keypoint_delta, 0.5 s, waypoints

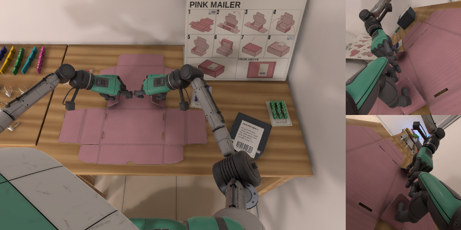R -89 743 488, -23 96 18, -97 -23 -4, 26, tips 16 20 105, 16 79 107, 6 44 75, -10 41 66, -21 39 60. L -201 749 490, 22 96 17, -97 22 5, 25, tips 15 -21 105, 16 -79 107, 6 -44 75, -10 -41 66, -21 -39 60. Base. Camera 781, 0 87 49, 100 0 0

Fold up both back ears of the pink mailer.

R501535501504502498492498498t500492501i500500500m500500500r500499500l500500500 L505535500494502500506498500t502508502m500499500r500501500l499500500 B500500500
